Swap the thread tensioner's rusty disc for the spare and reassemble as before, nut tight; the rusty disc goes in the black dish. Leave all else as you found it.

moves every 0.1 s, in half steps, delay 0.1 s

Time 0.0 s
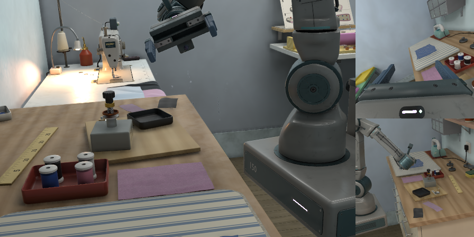C517 R500525445504516401406534502110e562459481

hold
R497500500504500501500
R494502501511502499491
R490504500521504499500
R486506502530504498491
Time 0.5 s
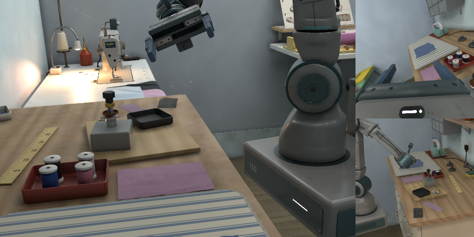C517 R500525446503521402406534504101e563459481

R482508503538506497500
R481508505541506497494
R481506505542506498500
R481506505542506498494
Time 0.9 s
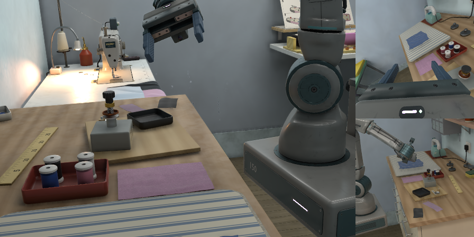C517 R496527446501546411407533516089e570458478

R479506507541506497500
R479508507540506498494
R478506508540506498500
R481506508542506498494
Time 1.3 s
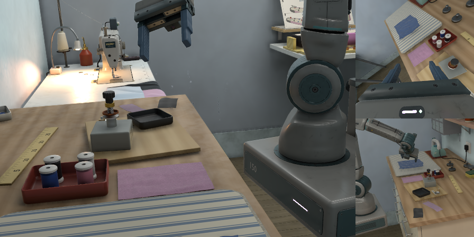C517 R492528447499569428409529529077e574459476

R481504508542508498500
R480504509541508497494
R480502509541506497500
R480502509541506497493
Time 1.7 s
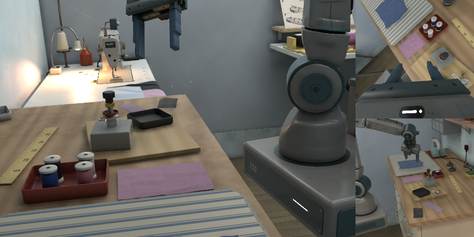C517 R488529449498587450411521541065e576459475

R483502509540506498500
R483502509540506498494
R481500511542506498500
R481500511541506497500
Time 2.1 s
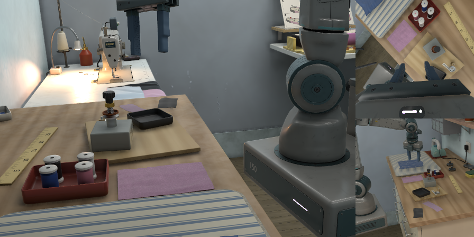C517 R485529451498597477414510550052e573459475

R485498509535504497500
R489500507525504497500
R493500505516502500500
R498500503507500501497
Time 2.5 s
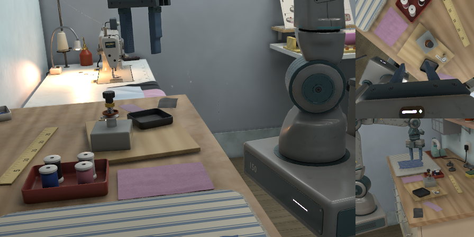C517 R482529453500600499416501554052e567459475

R500498500502500501497
R500500500
hold
hold
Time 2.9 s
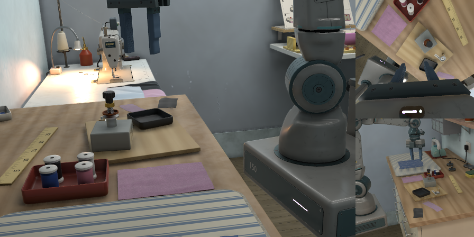C517 R482529453500600500416500554049e566459475

hold
R493504499500506500500
R486512499500512500497
R471524498500522500500
R460532496500530500496
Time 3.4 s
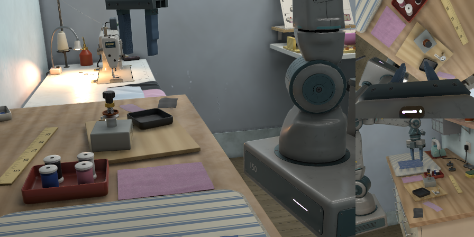C517 R480530453500600500418500557046e564459475

R453536495500534500500
R453536495500536500497
R455536495500536500500
R455534495500534500500
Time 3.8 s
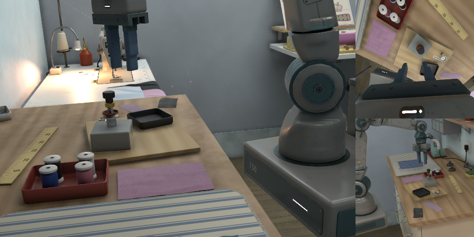C517 R472537452500600500433500574039e554460476

R464528497500526500500
R477518497499518502500
R491508498
hold
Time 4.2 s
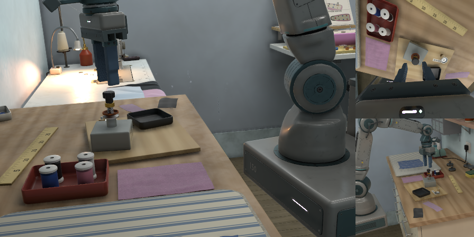C517 R464543452501600500448501586039e545462477

R499500502502500501500
hold
hold
R500506500500496500497
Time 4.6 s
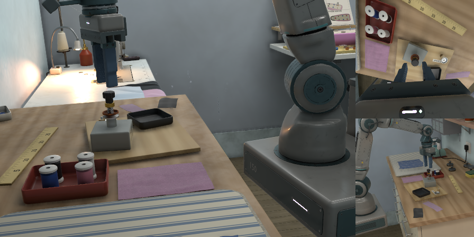C517 R464543452500600500449500586039e545462477

R502512501500494500495
R502522501498492499500
R500528500500492500500
R500526500
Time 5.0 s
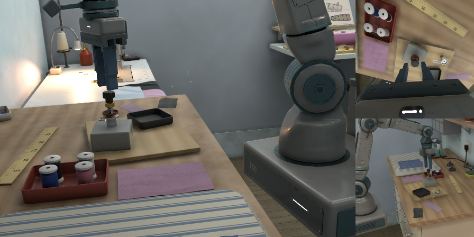C517 R464545452500600500446500584034e545462477

R500520500500498500500
hold
hold
hold
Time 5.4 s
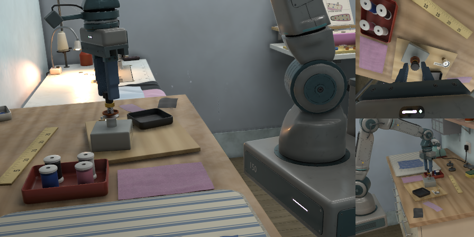C517 R464549452500600500444500583034e543463477

hold
R500502500500500500482
R500506500500492500500
R500506500500454500500
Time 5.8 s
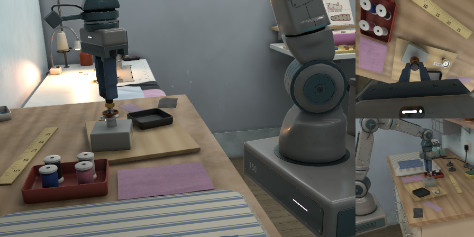C517 R464549452500600500444500583022e543463477

R500506500500412500500
R500506500498386499494e493502515
R500506500498380499500
R500506500498378499500
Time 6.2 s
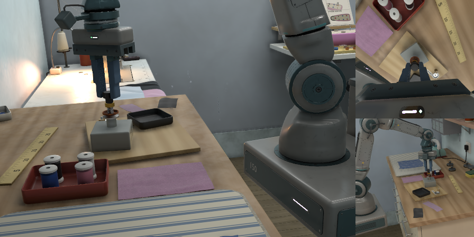C517 R464549452500600500407500537022e543463478

R500506500500378497500
R500506500500378497500
R500506500500380497500
R500506500500380497500e491504518
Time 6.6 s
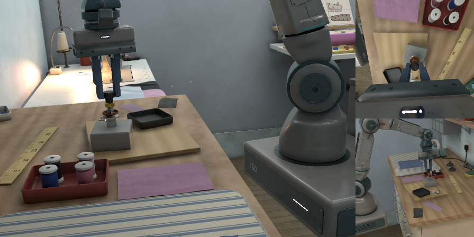C517 R464549452499600500410499456022e543463480

R498506499500378497500
R498506499500378497500
R498506499500378497500
R498506499500380497500
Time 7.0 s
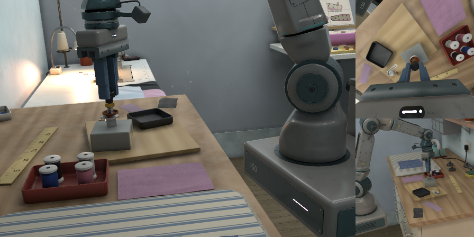C517 R464549452499600500472500404022e542463483

R498506499501380498500
R498506499501378498500e487506523
R498506499501378498500
R498506499498378499500
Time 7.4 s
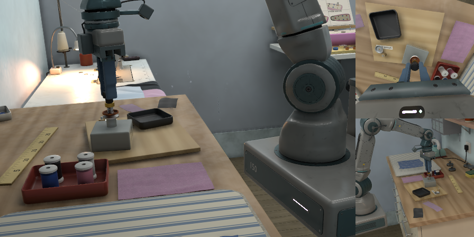C517 R464549452500600500553500415022e541464486

R498506499498380499500e485510529
R500506497498380499500
R500506497500378497500
R500506497500378497500e477516538
